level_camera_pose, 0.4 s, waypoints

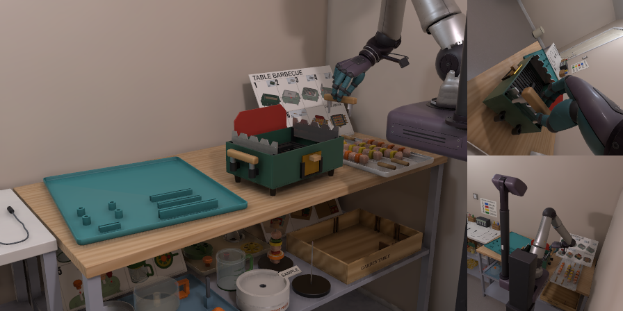R 326 284 1555, -40 91 13, -69 -20 -70, 16, tips 15 31 125, 24 62 125, 7 62 126, -10 43 56, -22 42 51. Base. Camera 520, 0 29 96, 100 1 0
R581571639460591513431480430016t500500500i500500500m500500500r500500500l500500500 B500500500

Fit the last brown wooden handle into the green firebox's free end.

R575583644460591513431480431001t501511497i499496499m500494498
